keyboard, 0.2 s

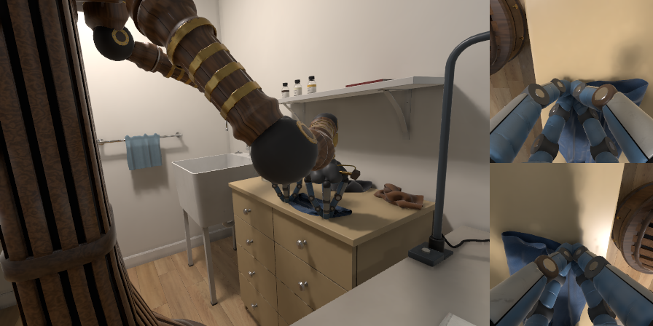R 248 325 773, 1 100 0, -97 1 26, 0, tips 0 -9 183, 9 1 183, -1 11 181, -11 -1 180. L 146 325 949, 0 100 0, 26 0 97, 0, tips 0 9 181, 10 -1 181, -2 -9 182, -14 -1 181. Base. Camera 494, -1 18 98, 100 7 0

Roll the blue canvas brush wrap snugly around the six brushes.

-
